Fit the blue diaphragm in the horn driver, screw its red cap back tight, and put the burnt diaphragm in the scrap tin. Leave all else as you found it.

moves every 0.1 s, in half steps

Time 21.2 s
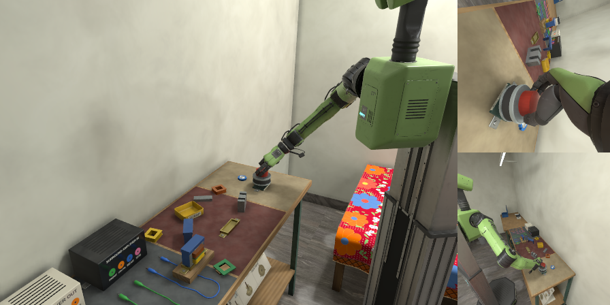C523 R538680617448576538443502418052t514513624i524580625m507580625r490544556e622587607

R504502500510480514500
hold
hold
Rt500520497i499491499m500491498
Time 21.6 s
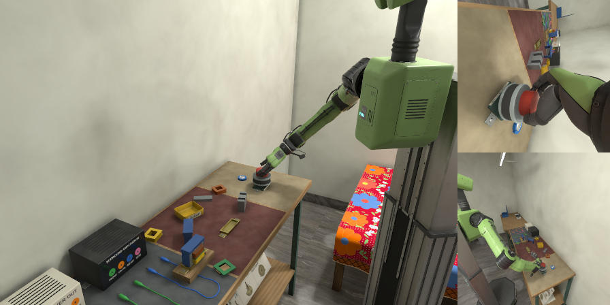C523 R538680617440571536450502413052t515513624i524580625m507580625r490544556e623589606

R500500500501502498500t500507500i500497500m500497500
R498500499497508493500t500499500i500501500m500501500
R496498500493518489500t500498500i500502500m500502500
R493498500489528484500t500497500i500503500m500503500
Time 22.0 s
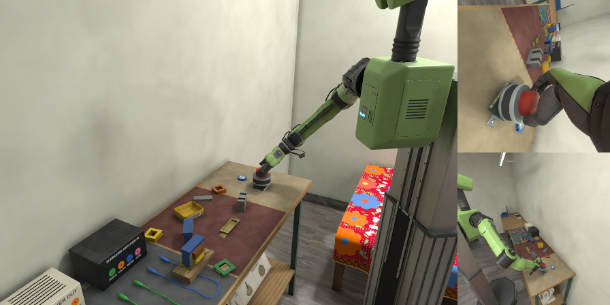C523 R538680617448576539442502418056t515511624i524582625m507582626r490544556e622588606

R493498500486536482500t500496500i500504500m500504500
R492498497484544483500t500495500i500506501m500505500r500498504
R492498497485548486500i500503501m500503500r500497506
R494496499487552490500t500499500r500498507
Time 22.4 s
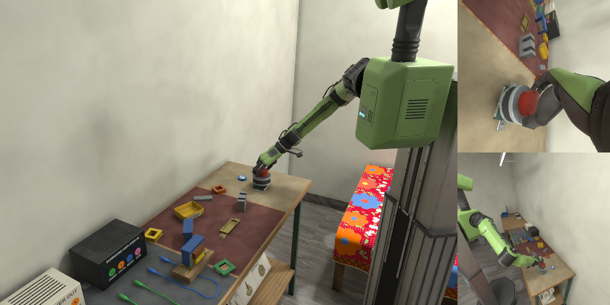C523 R538680617472586543418502442066t515506624i524587626m507587626r490541560e620585608

R494498499490556494500m499500500r500499506
R494498499495562497500r500499504
R494498499498570499500r500499503
R494500499502580501500
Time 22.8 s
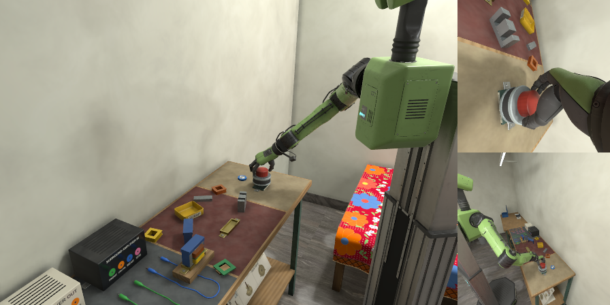C523 R538680617497588547401502489065t514507624i524587626m506587626r490540565e621589606

R493500500503588499500r500500501
R491500504500592500500
R490500505497592501500
R493498507494590501500
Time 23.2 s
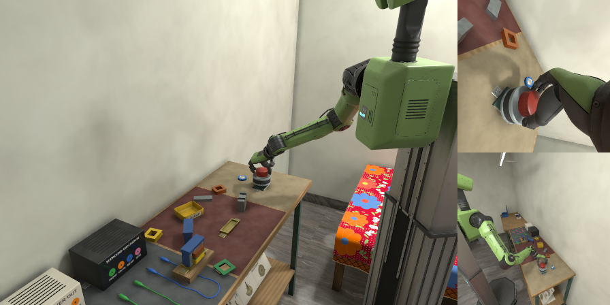C523 R537680617527589537416502555065t514507624i524587626m506587626r490540566e616608594

R495496509495592504500
R498496511495592504500
R501498510498592503500
R501498510500592500500
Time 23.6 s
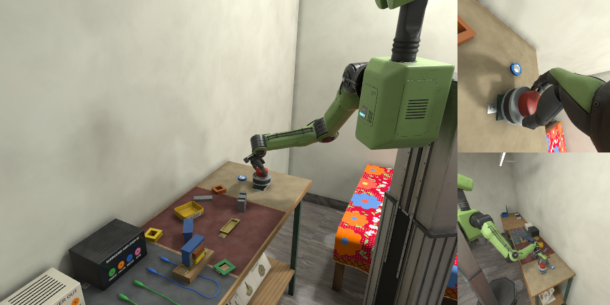C523 R537680617540591509472503596065t514507624i524587626m506587626r490540566e599617585

R501498510502590497500
R502498508501582491500
R502498508500574488500
R503498507499562490500
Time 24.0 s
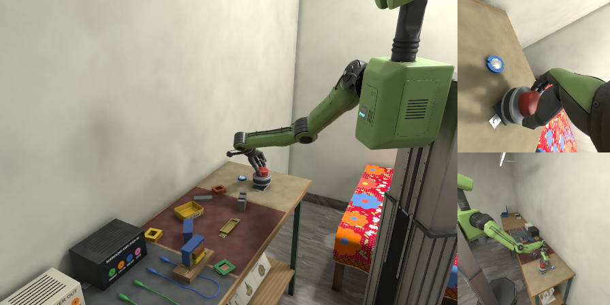C523 R536680618543588483532503595065t514507624i524587626m506587626r490540566e577615578

R504498505498548492500
R505500503499526494500
hold
hold
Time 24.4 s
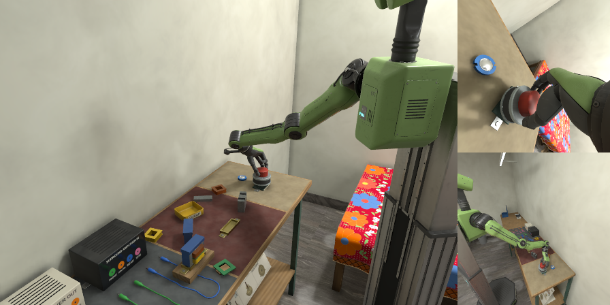C523 R537680618542587474547503588065t514507624i524587626m506587626r490540566e567610576

hold
hold
Rt501504500i500498500m500496500
R500500500500498500500i500492500m500495500
Rt500504500m500495500
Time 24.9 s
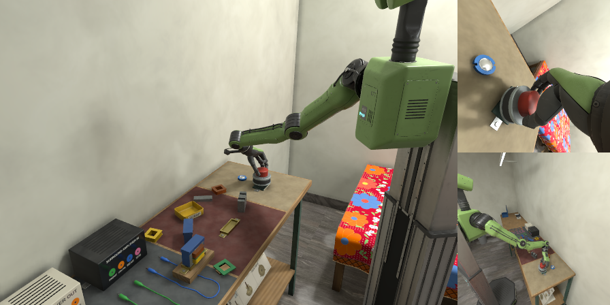C523 R537680618543587475546503589060t515509624i524584626m506584626r490540566e567610577

R500498500502496501500t500504500i500496500m500495500
R498498499502488501500t500504500i499498499m500498499
R499500497502476504500t501516498i499493499m500493498r500501498
R500500496503456507500t501527496i499487498m500488497r500500497
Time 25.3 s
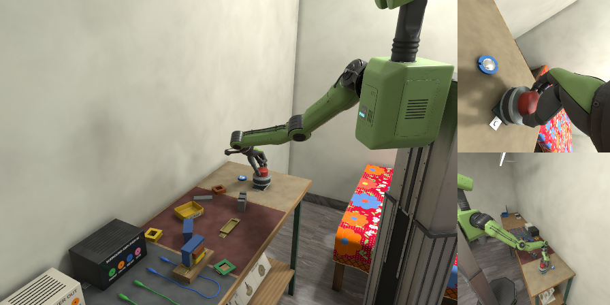C523 R537680618543588480538502593054t516511624i524580625m506580625r490540566e572613577

R501498494501436510500t501527495
R501498494501420510500i499486498m500487497r500500497
R501500494500408507500t500522496i499488498m500490498r500500497
R503500492499402502500t499519498i499490499m500491499
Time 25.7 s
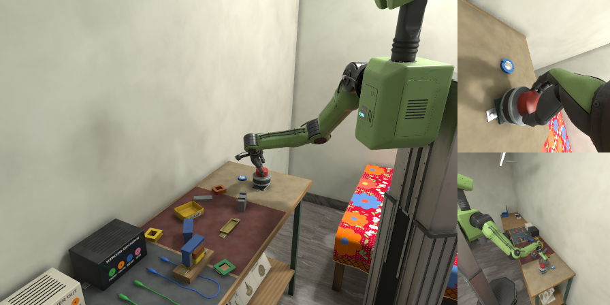C523 R537680618541591506481503598052t517512624i524579625m506579625r490540562e594618583

R503500492502402497500t498517498i499492499m500493499r500500497
R504500493503402495500t497514498i499493499m500494499
R504502493506402494500t497512499i499494499m500495499r500501497
R506502494508402495500t497511499i499495499m500496499
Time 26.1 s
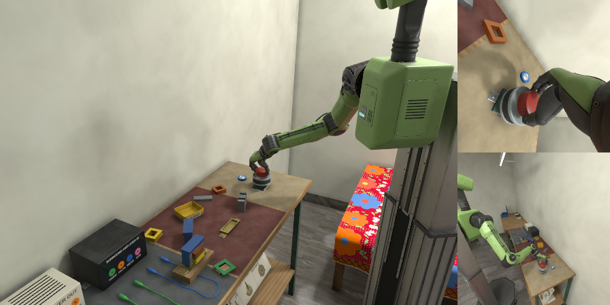C523 R537680617529589535420502559053t517511624i525579625m506579625r490541559e613611592

R508502495507400497500t497510499r500501498
R510502499503400499500t497511499i499495500r500501498
R509500501497402501500t497512499i499494500m500495499r500501499
R508502503498410499500t497513499r500501499
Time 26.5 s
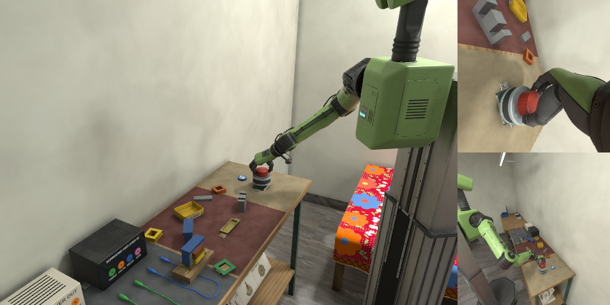C523 R537680617497588548401503490053t516511624i524579625m507580625r490542556e621592604

R508502503502420501500m500494499
R507502504505430503500r500501500
R507500504510438506500
R506502506516442512500t500514498
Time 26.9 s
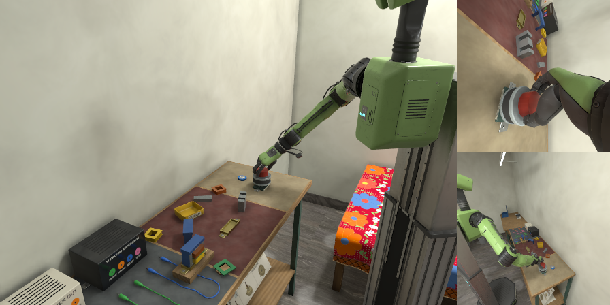C523 R538680616470585543420502440053t514511624i524579625m506579625r490543556e620585608

R507502507519444519500
R509502505520450522500
R507502504519460523500
R502502504511478516500t500512499
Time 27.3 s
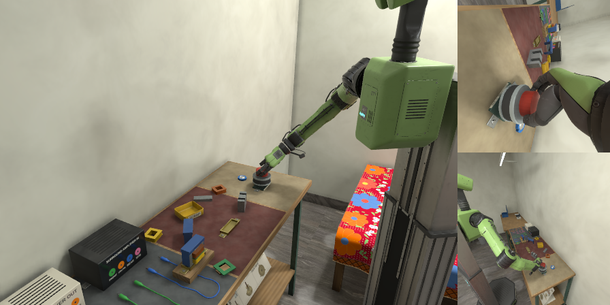C523 R538680617443573537447502415053t515512624i524580626m507580626r490543556e623589606

hold
Rt499511500m500494499
hold
Rt499508500i499495500m500496499
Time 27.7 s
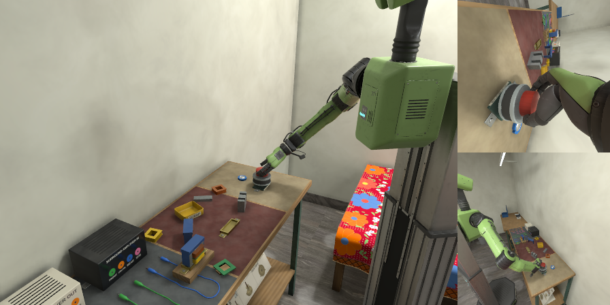C523 R538680617440571537450502413053t515511624i524580626m507580626r490543556e623590605

Rt500503500i500499500m500499500
R499500502501502498500t500499499i500501500m500501500
R497498501497508493500t500498500i500502500m500502500
R496498500491518488500t500497500i500503500m500503500
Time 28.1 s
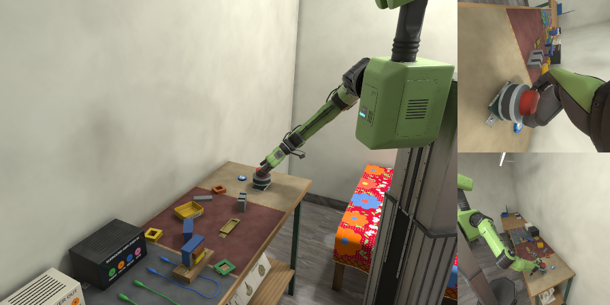C523 R538680617444573538446503416057t515510624i524582626m507582626r490543556e623589606

R496498500487528483500t500496500i500504500m500504500
R496498500486538482500i500505500m500505500r500498504
R494496499484544483500r500499505
R494496499485548486500i499502500r500499505
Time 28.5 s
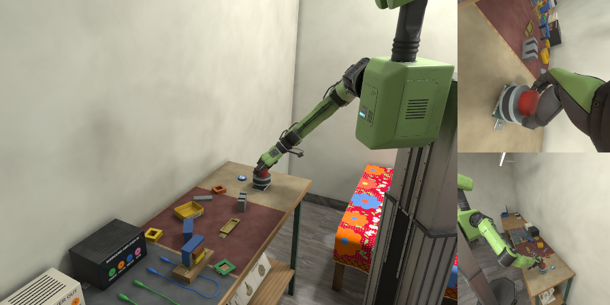C523 R538680617466584542424502435065t515506624i524587626m507587626r490542560e620585608

R494498499487550490500r500499506
R494498499490554494500
R492498497495562497500t500501500r500499504
R492498497498572499500
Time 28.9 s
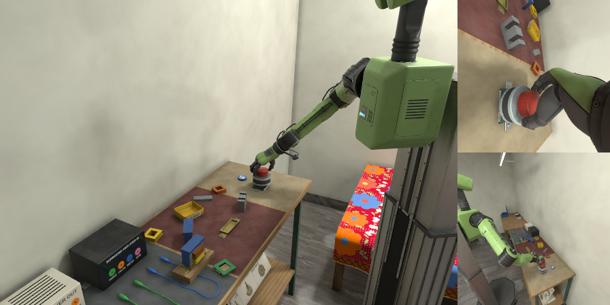C523 R537680617490588547404503474066t515506624i524587626m507587626r490540565e620587607

R494500499502580501500
R493500500502588501500
R491500504500592500500
R491500506497592501500
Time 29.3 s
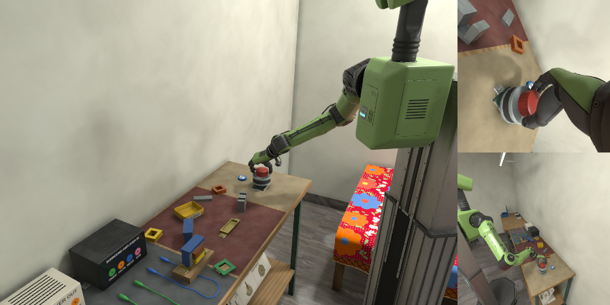C523 R537680617520588542408502539065t515507624i524587626m507587626r490540566e619604597

R493498507494592501500
R495496509495592504500
R498496511495592504500
R501498510498592503500
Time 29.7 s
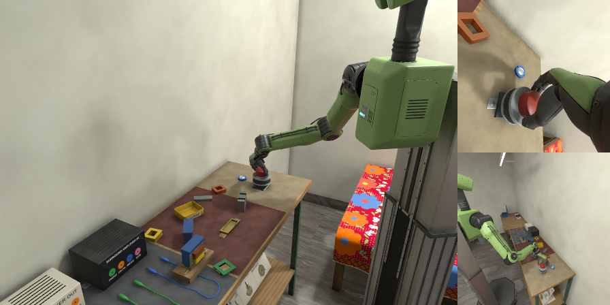C523 R537680617539591516455503589065t515507624i524587626m507587626r490540566e604616587

R501498510500590500500
R501498510500590496500
R501498510501584491500
R502498508499574490500
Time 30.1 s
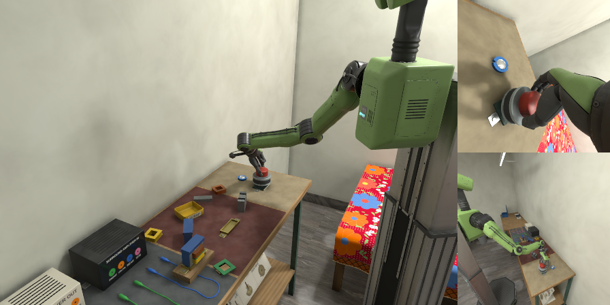C523 R536680618544589488520503598065t515507624i524587626m507587626r490540566e582617579

R503498507499560490500
R506498506498546492500
R506500501500526496500
R504500500501508498500
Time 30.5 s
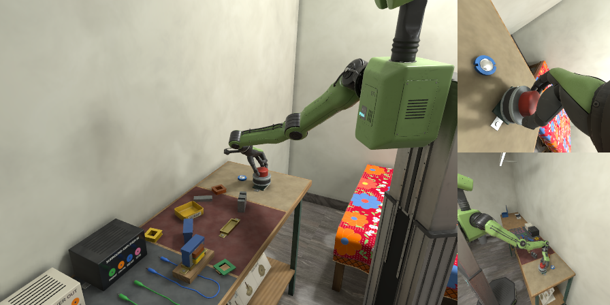C523 R537680618542587475547503588065t515507624i524587626m507587626r490540566e567610577

hold
R502498501500500500500
R500500500
hold
Rt500505500i500497499m500496499
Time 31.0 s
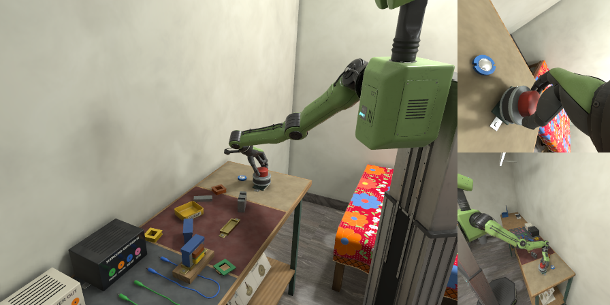C523 R537680618542587475547503588065t515507624i524587626m507587626r490540566e567610577

Rt500506500i500496499m500495499
R500500500500498500500i500496500m500495500
Rt499500500i500494500m500495500
R500500500500496500500t500503500i500498500m500499500
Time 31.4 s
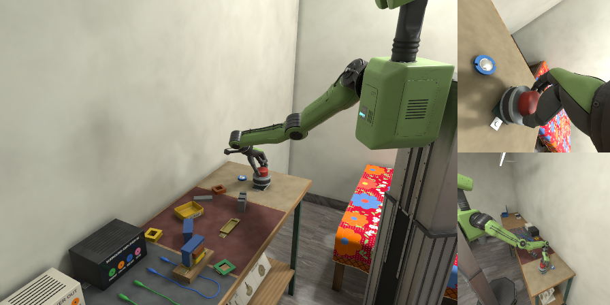C523 R537680618542587475546503589057t515510624i523582625m507582625r490540566e567610577

R500498500502488501500t500513499i500495500m500496499r500500498
R499498497502476504500t501524497i499491499m499492498r500500497
R500500496503456507500t501527496i499488499m499489498
R502498497501436510500t501523496i499489499m500490498r500500497
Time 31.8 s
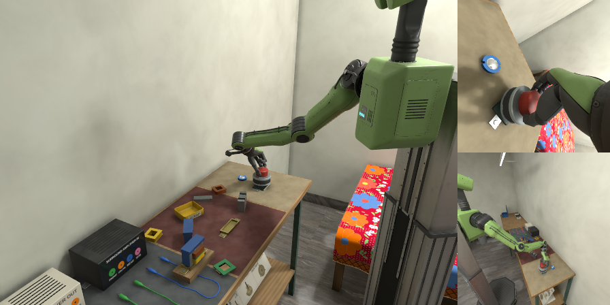C523 R537680618544589485528503596052t516513624i523580625m506580625r490540563e576615578

R503498495501418510500i499488499m500489498r500500497
R501500494500408507500t500520497i500490499m500491498
R501500494499402502500t499519497i500491499m500492498r500500497
R503500492502400497500t498517498i500492499m500494499
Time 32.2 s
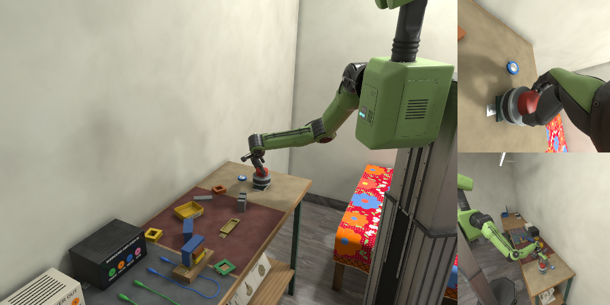C523 R537680617540591513463503593052t517512624i524580625m506579625r490540560e599617585

R504500493505400496500t498516498i499493499r500501497
R504502493506402494500t497515498m500495499
R506502494508402495500t497514498i499494499r500501498
R508500495507400497500r500501498
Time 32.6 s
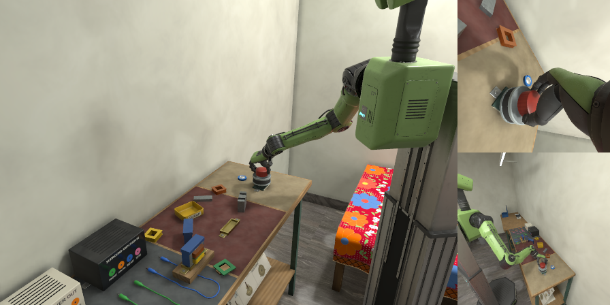C523 R537680617523588542410502544053t517512624i524580625m507580625r490541557e616607595

R508500498503400499500t497513499
R509502501497402501500r500501499
R509502501498410499500t497514499
R508500503500420500500
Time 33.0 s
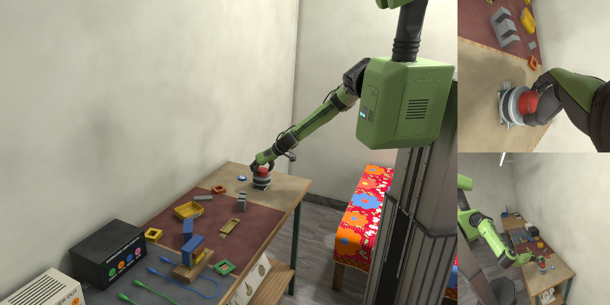C523 R538680617490588547404503474053t515512624i524580625m506580625r490543556e621588606

R507500504505430503500
R508502503512436507500t500516498i499493500m500494499
R508502503516440512500
R508502503517444518500
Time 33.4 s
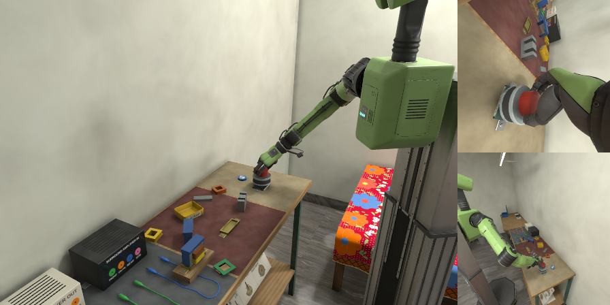C523 R538680617463583542427502431053t515512624i524580625m506580625r490543556e620585608

R507504504519450523500
R505504503519460523500
R503500502512478515500t500514499
R502500501504492505500
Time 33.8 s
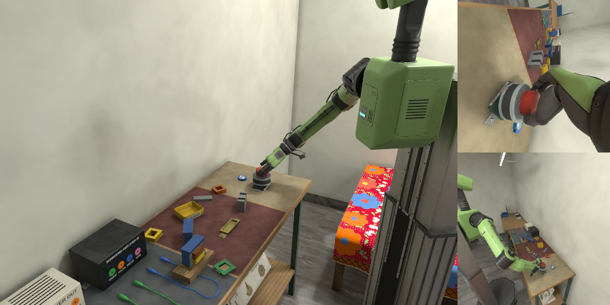C523 R538680617440571537450503414053t515513624i524581625m506581625r490543556e623589605

hold
hold
Rt500507500i500496500m500497500
R498500499498502499500t500500499i500499500m500499500
R497500501495510492500t500498500i500502500m500501500
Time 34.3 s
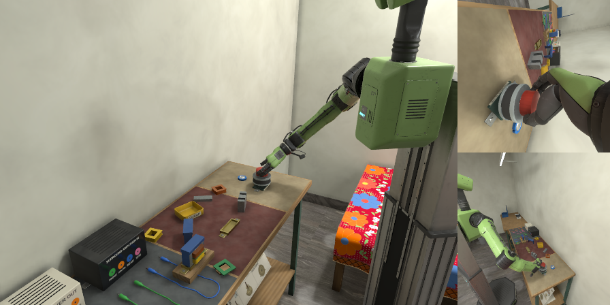C523 R538680617440571537450502414054t515512625i524581626m506581626r490543556e623589605

R496498500492518486500t500498500i500503500m500503500
R494498499489528484500t500497500i500504500m500504500
R494498499486536482500t500496500i500504500m500505500r500499503
R494496499484542483500r500499505
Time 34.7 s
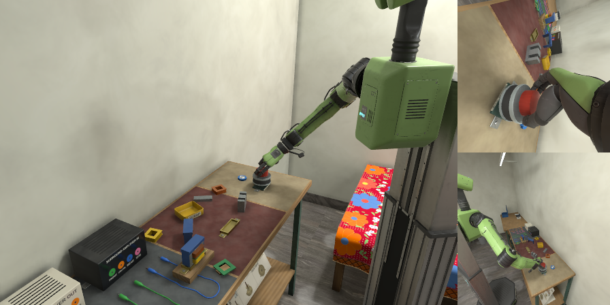C523 R538680617457581541433503425062t515508624i524585626m506585626r490542556e621586607

R494498499485546486500t500498500r500499505
R494498499487552490500r500499506
R494498499490556494500r500499505
R492498497495562497500r500499504
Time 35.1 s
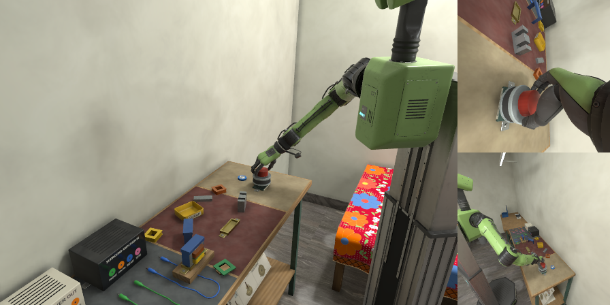C523 R538680617481588544410503456065t515507624i524586625m506587626r490541563e620585608

R494498499498570499500r500499503
R494500499502580501500
R493500500502588501500r500500501
R492500502500592500500
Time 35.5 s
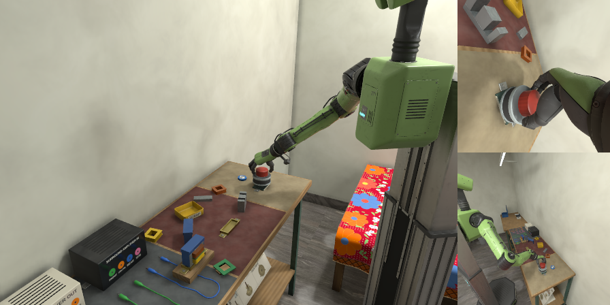C523 R538680617508588547401502514065t515507624i524586625m506587626r490540566e620598601

R490500505497592501500
R493498507494592501500
R495496509495592504500
R498496511495592504500
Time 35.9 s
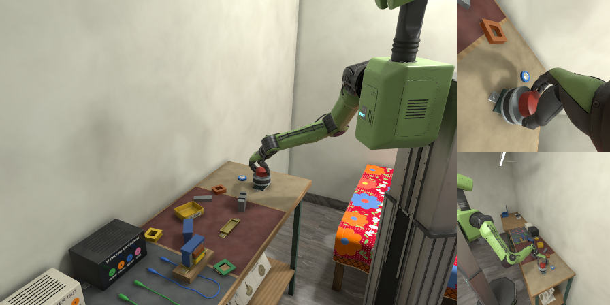C523 R537680617534590527434503575065t515507624i524586625m506587626r490540566e608614589

R501498510498592503500
R501498510500590500500
R501498510500590496500
R501498510501584491500
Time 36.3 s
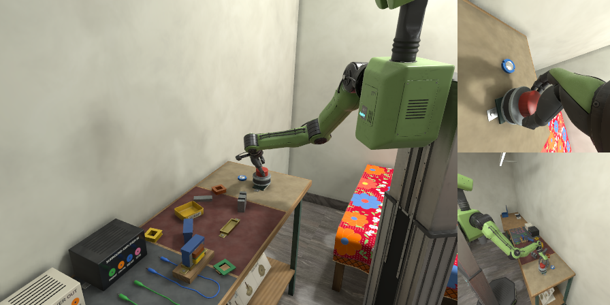C523 R537680618543590498497503600065t515507624i524586625m506587626r490540566e588618581

R502498508499574490500
R503500507499560490500
R504500505498546492500
R505498503500526496500
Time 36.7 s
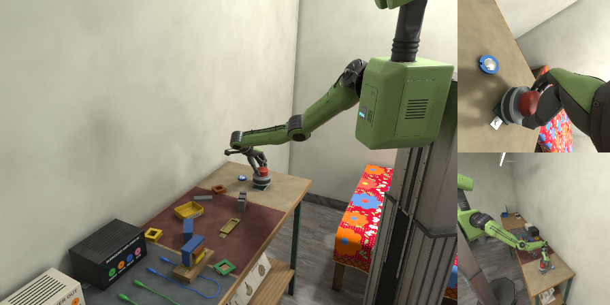C523 R536680618543587476544503590065t515507624i524586625m506587626r490540566e568611577

R504498500501508498500
hold
hold
Rt500504500i500496500m500496500
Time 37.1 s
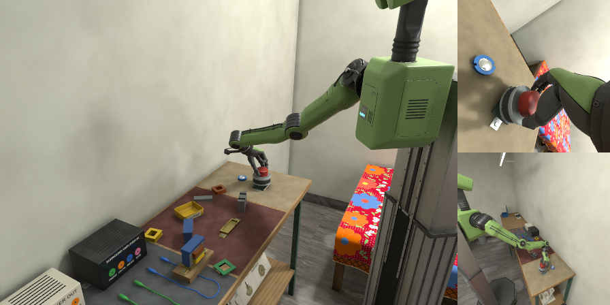C523 R537680618542587475547503588065t515507624i524586625m506587626r490540566e567610577

Rt500505500i500495500m500495500
R500500500500498500500m500495500
R500500500500496500500t500504500i500495500m500495500
R501500498502488501500t500502500i500499500m500499499
